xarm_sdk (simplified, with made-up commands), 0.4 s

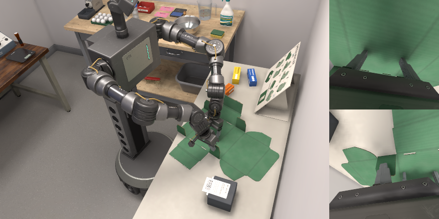R 650 -82 68, 28 18 -94, -95 17 -25, 0. L 564 28 17, -3 -24 -97, 99 -13 0, 90. Base. Camera 1085 -849 1292, -48 50 -72, 79 61 -11
right.set_servo_cartesian([650.4, -82.2, 67.7, -165.0, 12.5, -97.0])
right.set_gripper_position(0)
left.set_servo_cartesian([564.5, 27.9, 16.7, 180.0, 13.8, 82.7])
left.set_gripper_position(696)
base.move(0.0, 0.0, 0.0)

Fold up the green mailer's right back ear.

right.set_servo_cartesian([658.2, -32.2, 24.5, -164.9, 15.1, -97.0])
left.set_servo_cartesian([563.8, 27.0, 5.5, 180.0, 13.8, 82.7])
